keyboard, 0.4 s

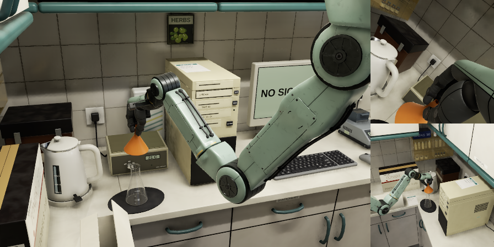R -161 467 1095, -13 97 20, -51 -24 83, 4, tips 19 42 149, 31 65 149, 8 67 149, -13 52 67. Camera 758, 1 38 93, 100 -1 0

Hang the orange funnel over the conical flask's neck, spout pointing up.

> a7 f35 s5 x4 index -1 0 1 middle -1 -1 0
